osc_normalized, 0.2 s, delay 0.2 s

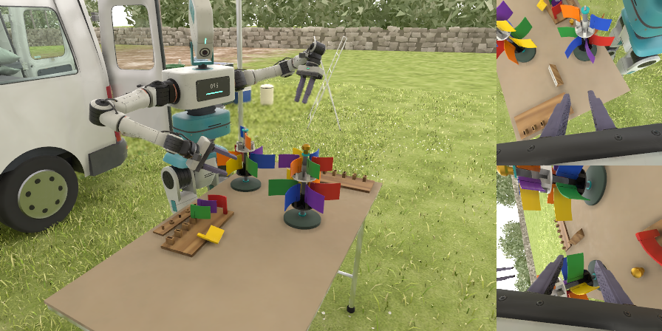R 440 -186 982, 21 84 -50, -31 -43 -85, 66. L 399 341 1159, -2 -42 -91, -100 5 1, 38. Base. Camera 1439 -1085 1527, -65 66 -38, 71 70 -1

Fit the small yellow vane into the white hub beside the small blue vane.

[0.102, -0.123, -0.065, -0.183, 0.121, -0.085, -0.03, 0.000, 0.000, 0.000, 0.000, 0.000, 0.000, 0.41, 0.000, 0.000, 0.000]
